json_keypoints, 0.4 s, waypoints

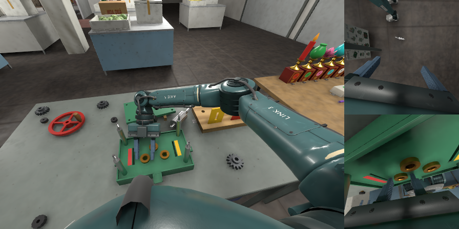R 364 34 850, -67 15 -73, -23 -97 2, 46. L -60 692 832, -9 -29 -95, -96 26 1, 110. Base. Head -12 45. Camera 109 -16 1302, 70 -14 -70, -20 -98 0
{"right": {"points": [443.8, 16.8, 937.5, 371.2, 66.2, 849.5, 355.8, 2.4, 850.8]}, "left": {"points": [-49.1, 726.3, 946.5, -122.7, 709.0, 832.9, 2.7, 674.9, 831.2]}, "base": [0.0, 0.0, 0.000], "head": [-0.202, 0.780]}

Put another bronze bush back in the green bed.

{"right": {"points": [443.5, 17.1, 947.6, 371.0, 66.6, 859.5, 355.6, 2.7, 860.7]}, "left": {"points": [-49.1, 726.4, 946.6, -122.7, 709.0, 833.0, 2.7, 674.9, 831.3]}, "head": [-0.201, 0.780]}
